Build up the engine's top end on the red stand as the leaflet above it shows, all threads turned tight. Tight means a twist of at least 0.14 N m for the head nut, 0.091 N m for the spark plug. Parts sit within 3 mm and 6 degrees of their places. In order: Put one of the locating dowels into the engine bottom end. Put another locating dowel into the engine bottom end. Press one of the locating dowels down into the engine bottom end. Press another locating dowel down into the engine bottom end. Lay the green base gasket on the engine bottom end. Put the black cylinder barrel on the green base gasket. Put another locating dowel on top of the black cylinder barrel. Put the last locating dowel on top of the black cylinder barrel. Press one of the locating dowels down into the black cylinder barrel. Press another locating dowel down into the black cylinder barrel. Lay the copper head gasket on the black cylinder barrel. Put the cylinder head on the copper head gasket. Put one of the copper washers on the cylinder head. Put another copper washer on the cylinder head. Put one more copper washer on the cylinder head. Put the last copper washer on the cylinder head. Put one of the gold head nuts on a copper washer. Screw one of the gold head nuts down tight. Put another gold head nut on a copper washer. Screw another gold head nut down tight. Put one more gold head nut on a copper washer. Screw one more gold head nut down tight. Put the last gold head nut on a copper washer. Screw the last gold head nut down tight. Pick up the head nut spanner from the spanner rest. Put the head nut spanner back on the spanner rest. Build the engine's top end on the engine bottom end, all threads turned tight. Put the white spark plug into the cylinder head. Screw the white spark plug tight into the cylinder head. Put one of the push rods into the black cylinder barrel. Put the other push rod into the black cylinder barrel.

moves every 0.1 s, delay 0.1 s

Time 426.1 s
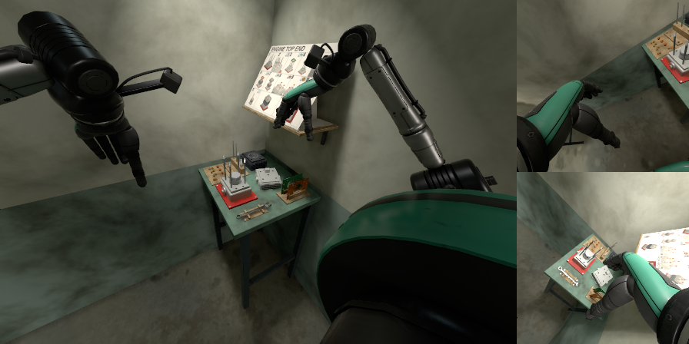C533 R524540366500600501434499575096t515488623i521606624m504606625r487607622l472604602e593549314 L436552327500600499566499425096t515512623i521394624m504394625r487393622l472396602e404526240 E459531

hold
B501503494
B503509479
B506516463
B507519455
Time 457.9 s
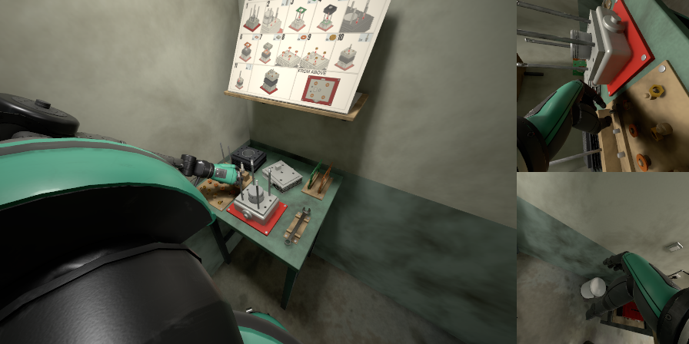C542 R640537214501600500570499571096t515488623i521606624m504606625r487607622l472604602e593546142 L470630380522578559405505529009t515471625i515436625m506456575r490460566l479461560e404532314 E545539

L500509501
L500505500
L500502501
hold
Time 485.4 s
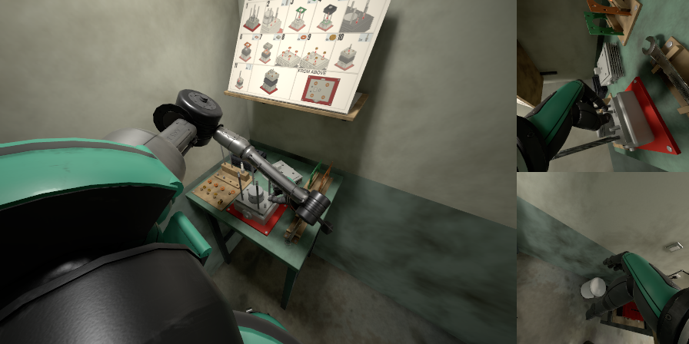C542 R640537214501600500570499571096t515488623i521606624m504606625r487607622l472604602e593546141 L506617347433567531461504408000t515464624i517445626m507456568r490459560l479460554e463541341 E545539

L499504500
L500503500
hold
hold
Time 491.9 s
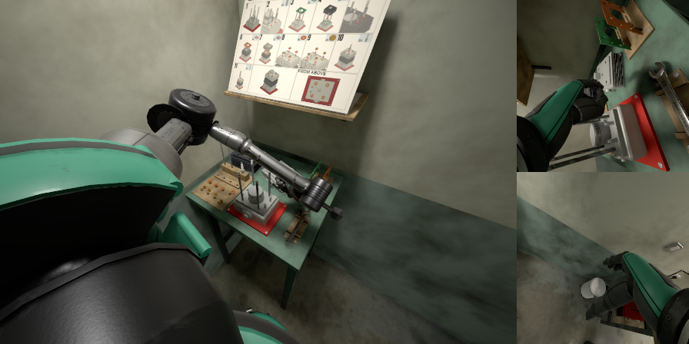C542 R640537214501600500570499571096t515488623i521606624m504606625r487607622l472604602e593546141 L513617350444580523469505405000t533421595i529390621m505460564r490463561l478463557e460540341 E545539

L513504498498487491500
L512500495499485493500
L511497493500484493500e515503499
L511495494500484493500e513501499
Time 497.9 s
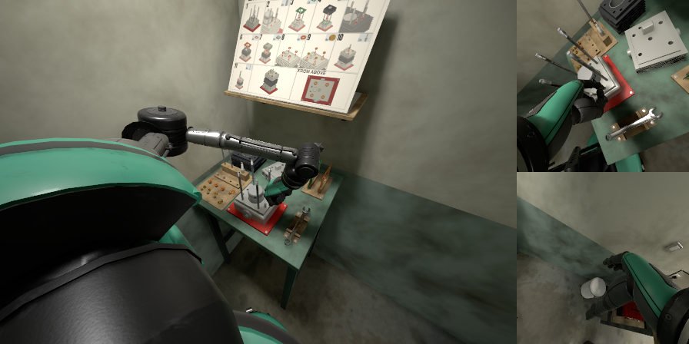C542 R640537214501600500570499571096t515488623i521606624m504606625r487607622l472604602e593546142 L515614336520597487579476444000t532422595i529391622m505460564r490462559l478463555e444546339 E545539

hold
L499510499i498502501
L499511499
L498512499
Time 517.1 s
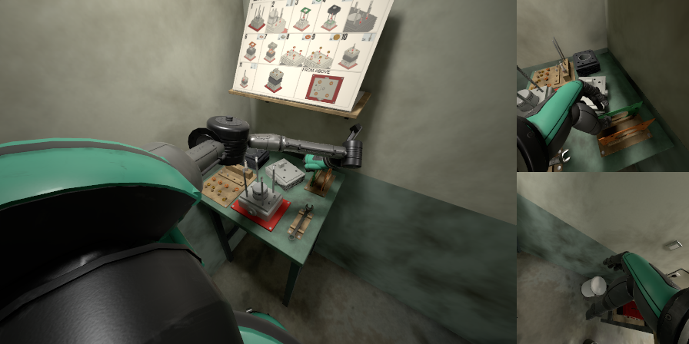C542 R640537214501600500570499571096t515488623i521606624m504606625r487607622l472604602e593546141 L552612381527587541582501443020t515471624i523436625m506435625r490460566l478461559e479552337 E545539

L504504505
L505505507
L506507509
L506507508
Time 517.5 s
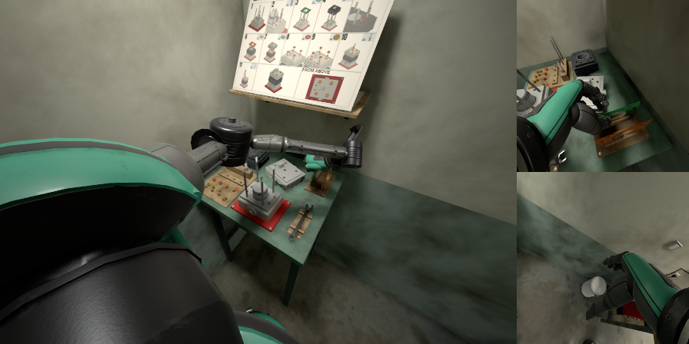C542 R640537214501600500570499571096t515488623i521606624m504606625r487607622l472604602e593546141 L554614383527587541582501443020t515471624i523436625m506435625r490460566l478461559e481553336 E545539

L504505506
L503503504
hold
hold
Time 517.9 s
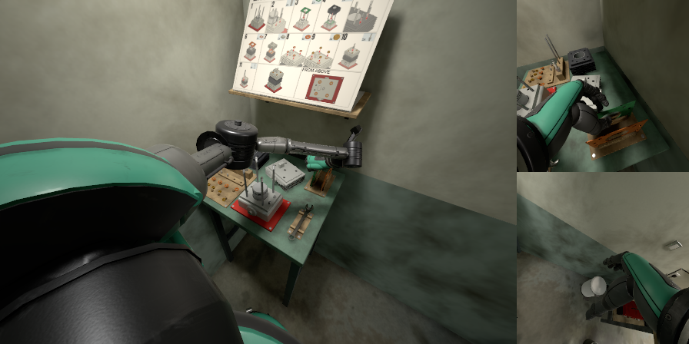C542 R640537214501600500570499571096t515488623i521606624m504606625r487607622l472604602e593546141 L556616385527587541582501443020t515471624i523436625m506435625r490460566l478461559e484554335 E545539

hold
Lt500496500i501505500m500505500
hold
Lt500496500i500505500m500505500
Lt500497500i500505500m500505500
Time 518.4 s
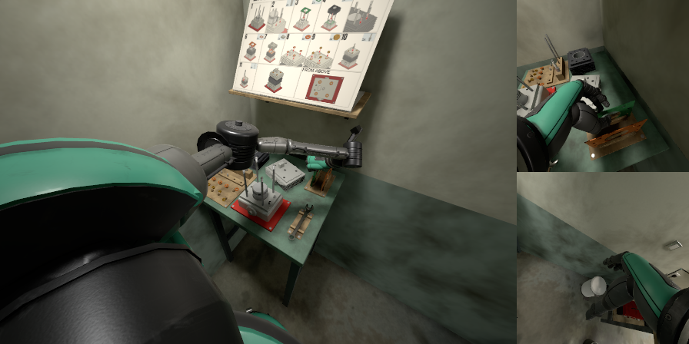C542 R640537214501600500570499571096t515488623i521606624m504606625r487607622l472604602e593546141 L556616386527587541582501443014t515468624i524439625m506439625r490460566l478461559e484554335 E545539

Lt500497500i500505500m500505500
Lt500497500i500506500m500505500
Lt500496500i500506500m500505500
Lm500505500
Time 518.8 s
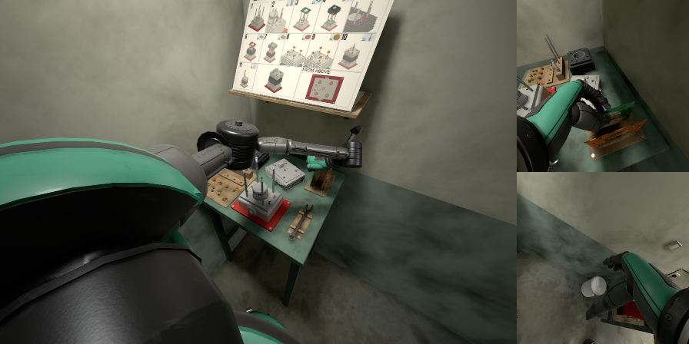C542 R640537214501600500570499571096t515488623i521606624m504606625r487607622l472604602e593546141 L556616386527587541582501443004t515464624i524445626m506445625r490460566l478461559e484554335 E545539

Lt500496500
Lt500493498i498506498m500504498
Lt503476489i496514494m499511493r500499498l501500498
Lt506462477i493521489m498519487r500500497
L499499499t507458472i492523487m498521485r500500497l501500497
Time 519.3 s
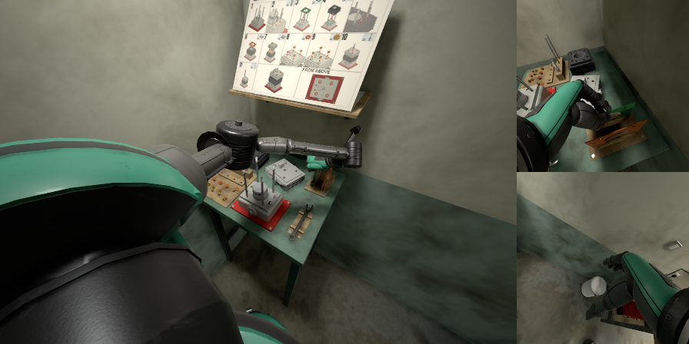C542 R640537214501600500570499571096t515488623i521606624m504606625r487607622l472604602e593546141 L556616386527587541582501443000t515461624i525450626m506449625r490460566l479461559e484554335 E545539

L497498496t507458473m498521486r500500497
L494497492i492523487r500500497l500500498
L491496487r500500497l500500498
L489495483r500500497l500499498
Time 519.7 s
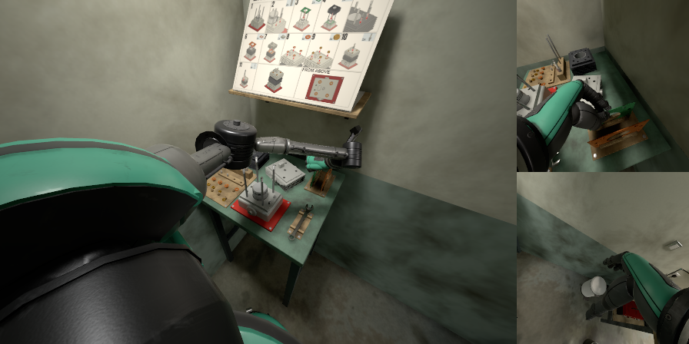C542 R640537214501600500570499571096t515488623i521606624m504606625r487607622l472604602e593546141 L555616384527587541582501443000t515460623i524450625m506450625r490460562l479460556e482554335 E545539

L486493479e483495506
L484492477r500499497l500499498
L483490476
L485491479
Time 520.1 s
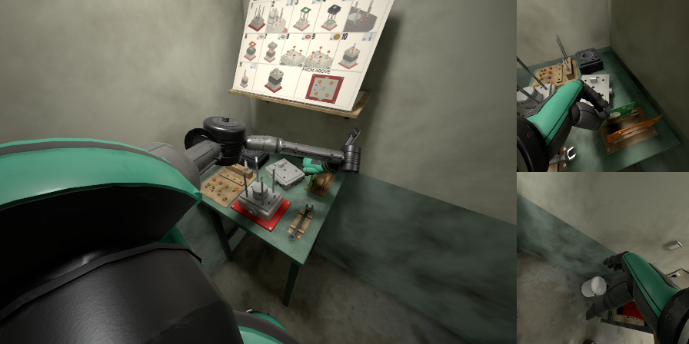C542 R640537214501600500570499571096t515488623i521606624m504606625r487607622l472604602e593546141 L549613376527587541582501443000t515460623i524450625m506450625r490460558l479459553e476552337 E545539

L490493485r499499499l500499499
L494496491
hold
Lr500498499l500500499
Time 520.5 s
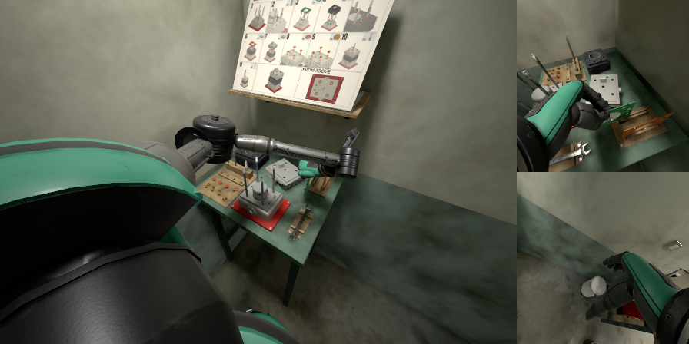C542 R640537214501600500570499571096t515488623i521606624m504606625r487607622l472604602e593546142 L545610370527587541582501443000t515460623i524450625m506450625r490458557l478458552e471552338 E545539

hold
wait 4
L499498499
L498495498500501500500
L496492498501504500500
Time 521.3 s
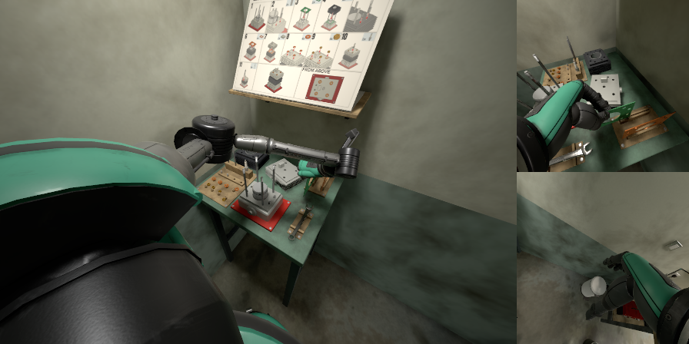C542 R640537214501600500570499571096t515488623i521606624m504606625r487607622l472604602e593546141 L544610369527587541582501443000t515460623i524450625m506450625r490457556l478458551e470552338 E545539

L494491498504507500500
L491491500506510500500
L489490501508512500500
L488488504509514500500e475490502
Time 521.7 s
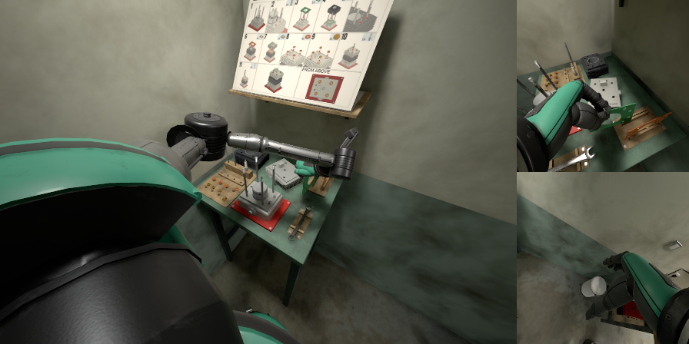C542 R640537214501600500570499571096t515488623i521606624m504606625r487607622l472604602e593546141 L542606369531585542577504436000t515459623i524450625m506450625r490457556l478458551e465550339 E545539

L489487504509514500500e474487502
L489486505509514500500e474490500
L490486505509513501500
L492488505508510500500
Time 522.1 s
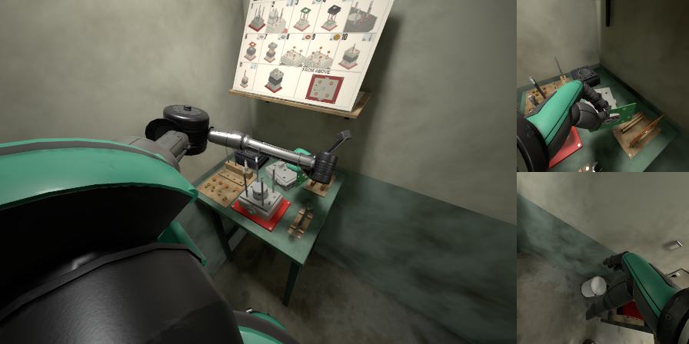C542 R640537214501600500570499571096t515488623i521606624m504606625r487607622l472604602e593546141 L538601371539580546563513423000t515459623i524450625m506450625r490457556l478458551e455546340 E545539

L494492503505507500500
L497496501
L499498501501501500500
hold
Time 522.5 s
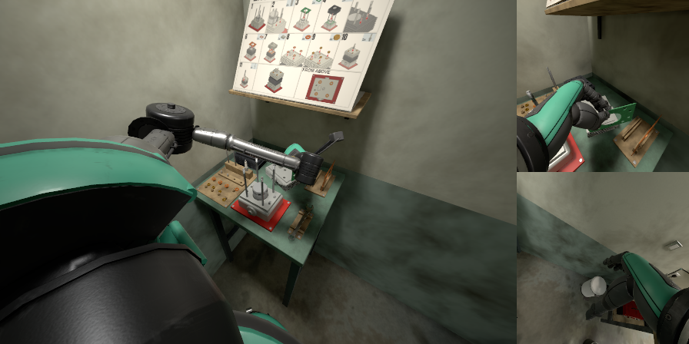C542 R640537214501600500570499571096t515488623i521606624m504606625r487607622l472604602e593546141 L536598372544576547554519418000t515459623i524450625m506450625r490457556l478458551e448545339 E545539

L500500500
hold
Le497510498
Le495519496
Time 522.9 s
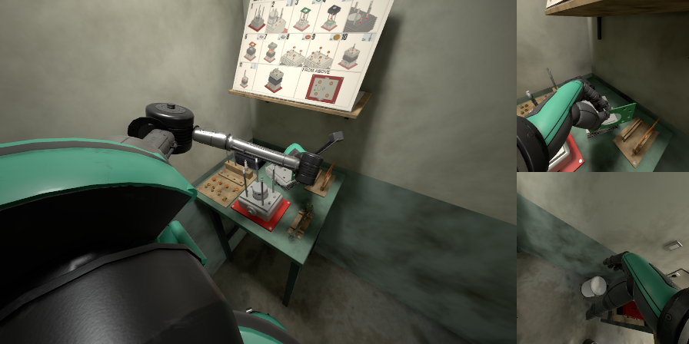C542 R640537214501600500570499571096t515488623i521606624m504606625r487607622l472604602e593546141 L536597372544576547554520418000t515459623i524450625m506450625r490457556l478458551e448545339 E545539

Le493525494
Le494525493
L500500500t506460474e495526492
Le496526491
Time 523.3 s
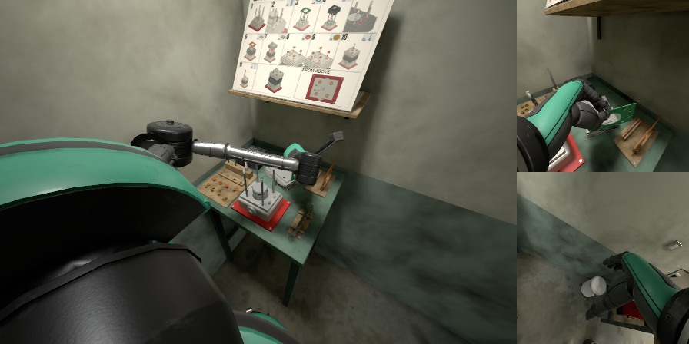C542 R640537214501600500570499571096t515488623i521606624m504606625r487607622l472604602e593546141 L536597372544576547554519418000t515459623i524450625m506450625r490457556l478458551e445554337 E545539

Le496527490
Le497528488
Le498529486
Le499530485
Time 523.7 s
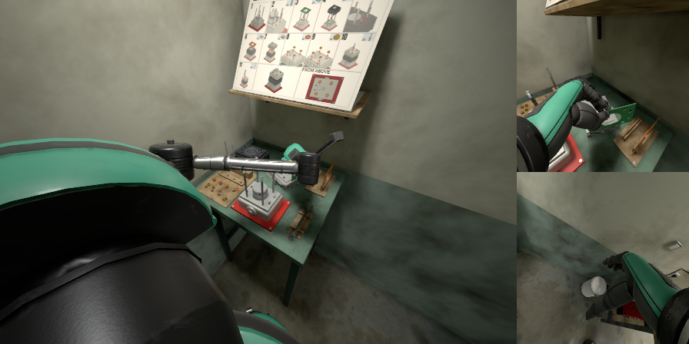C542 R640537214501600500570499571096t515488623i521606624m504606625r487607622l472604602e593546141 L536598372544576547554519418000t515459623i524450625m506450625r490457556l478458551e444565333 E545539

Le501531483
Le503532480
Le505532477
Le507533474
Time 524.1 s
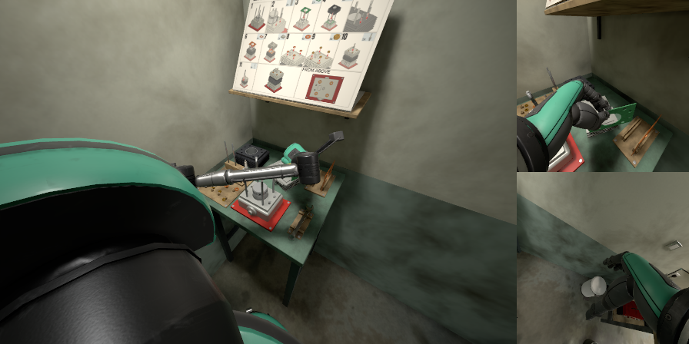C542 R640537214501600500570499571096t515488623i521606624m504606625r487607622l472604602e593546141 L536597372544576547554519418000t515459623i524450625m506449625r490457556l478458551e444577326 E545539

Le509534472
Le512533469
Le513529470
hold
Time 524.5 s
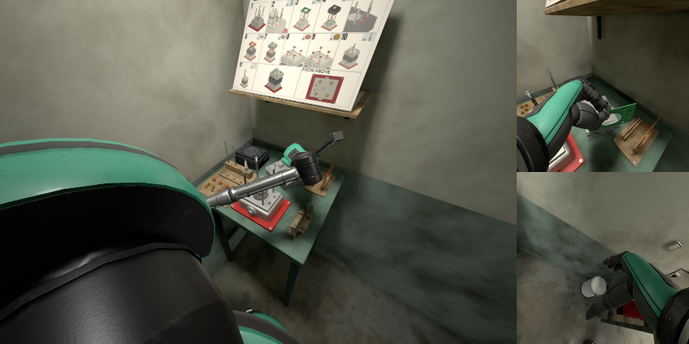C542 R640537214501600500570499571096t515488623i521606624m504606625r487607622l472604602e593546141 L536597372544577547554519418000t515459623i524450625m506449625r490457556l478458551e448591315 E545539

hold
hold
hold
L495495502502502500500
L488489504505505500500
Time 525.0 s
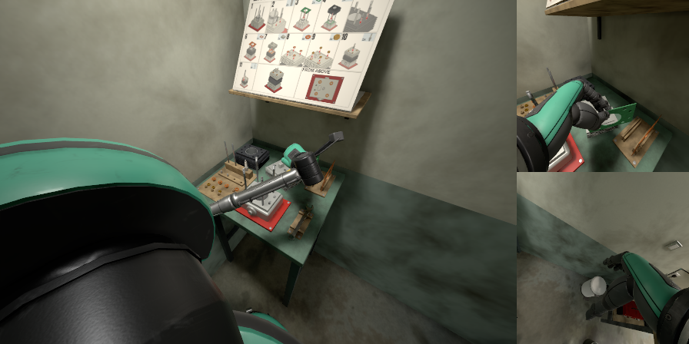C542 R640537214501600500570499571096t515488623i521606624m504606625r487607622l472604602e593546141 L536597372544576547554519418000t515459623i524450625m506449625r490457556l478458551e450594311 E545539

L479481507508508499500
L472476509511510498500
L469474509513512498500
L468474508513512498500
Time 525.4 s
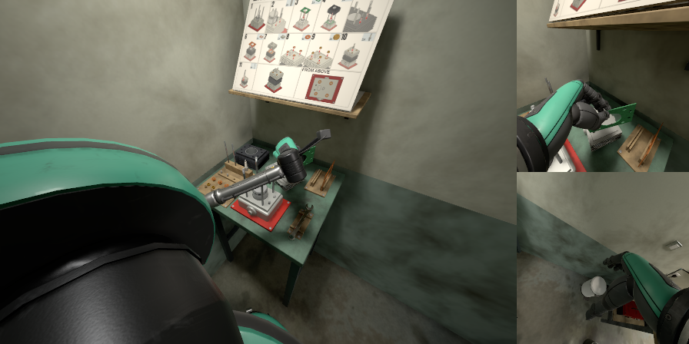C542 R640537214501600500570499571096t515488623i521606624m504606625r487607622l472604602e593546141 L528591375550571550546527416000t515459623i524450625m506449625r490457556l478458551e437590311 E545539

L468476507513511498500
L469478505513510498500
L469480503513510498500
L468482502513509498500
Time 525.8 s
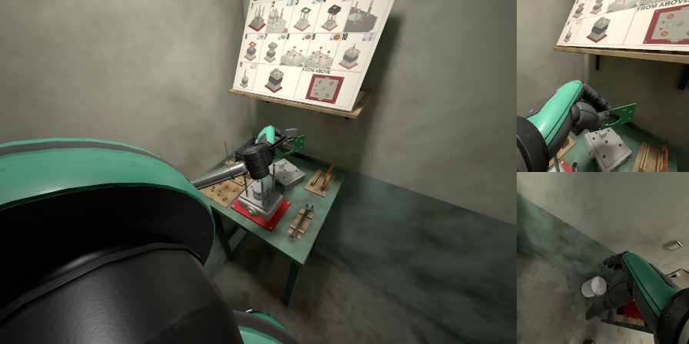C542 R640537214501600500570499571096t515488623i521606624m504606625r487607622l472604602e593546141 L516580378560560553533542416000t515459623i524450625m506449625r490457556l478458551e415577308 E545539

L467484501514508498500
L467485500514508497500
L468486497515508498500
L469488495516508498500
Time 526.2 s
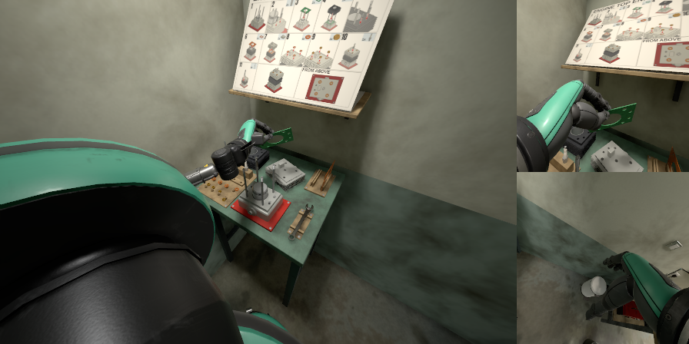C542 R640537214501600500570499571096t515488623i521606624m504606625r487607622l472604602e593546141 L504573378569547555524557421000t515459623i524450625m506449625r490457556l478458551e403575292 E545539

L472489492518508498500
L475492489518508499500
L479495487518507500500
L484497485517506500500
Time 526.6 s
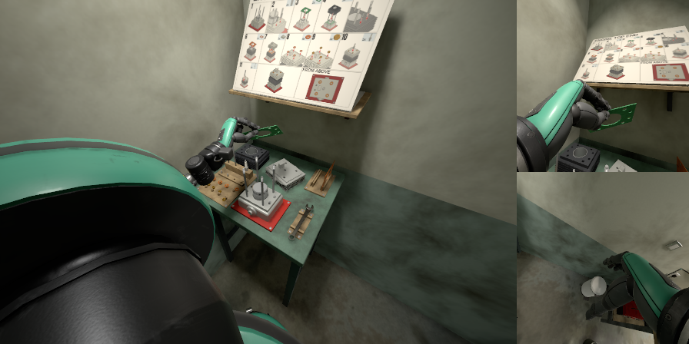C542 R640537214501600500570499571096t515488623i521606624m504606625r487607622l472604602e593546141 L492567375576533556517574435000t515459623i524450625m506449625r490457556l478458551e406585270 E545539

L489500483516506499500e563541462
L492503482516506500500e563533471
L495507481516506500500e557523479
L496510480517506499500e541514486
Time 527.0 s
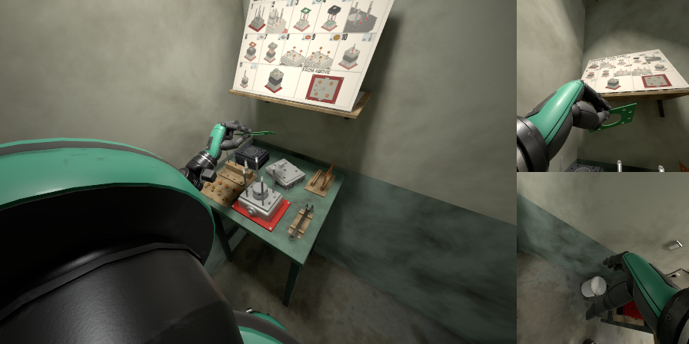C542 R640537214501600500570499571096t515488623i521606624m504606625r487607622l472604602e593546142 L487567369580520556512587452000t515459623i524450625m506449625r490457556l478458551e428600254 E545539

L498512480517506498500e527507491
L499514480517506498500e515503495
L500516479517507498500e508501498
L501519478518507498500e501500501
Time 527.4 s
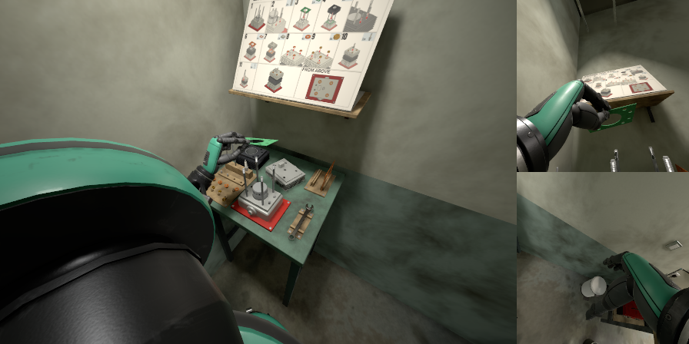C542 R640537214501600500570499571096t515488623i521606624m504606625r487607622l472604602e593546141 L486571360585506553510596473000t515459623i524450625m506449625r490457556l478458551e442604249 E545539

L502521478518507498500e494500504
L503522480516507498500e487498507
L502522485512506499500e484498508
L501521490508504499500e485497509
